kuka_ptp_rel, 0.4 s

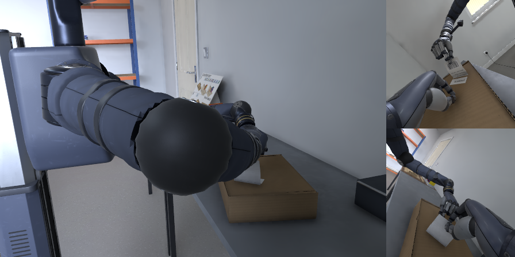R joints 84 70 -108 125 34 0 41, 462 -114 143, 30 49 -82, 43 69 58, 0, tips 17 42 123, 17 53 124, 7 45 63, -10 43 56, -22 42 51. L joints 51 22 -51 79 105 -70 -65, 521 -24 89, -7 -42 -91, 16 89 -42, 0, tips 15 -42 123, 18 -53 126, 7 -44 68, -10 -41 61, -21 -40 55. Torso joints 641. Base. Camera 136 -804 433, 25 94 -25, 96 -27 -4

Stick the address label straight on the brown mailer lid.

R: PTP_REL {A1 0.15, A2 -0.05, A3 -0.18, A4 -0.13, A5 0.03, A6 0.13, A7 0.04}
L: PTP_REL {A1 -0.51, A2 -0.30, A3 -0.06, A4 -0.85, A5 -0.14, A6 0.10, A7 -1.00}
L: GRIP(0.1)
L: SET_thumb({thumb_x 1.5, thumb_y -17.7, thumb_z -8.7})
L: SET_index({index_x 3.2, index_y 18.1, index_z -8.7})
L: SET_middle({middle_x 0.0, middle_y -1.0, middle_z -1.9})
L: SET_ring({ring_x 0.1, ring_y -0.8, ring_z -2.0})
L: SET_little({little_x -0.8, little_y -0.9, little_z -1.4})
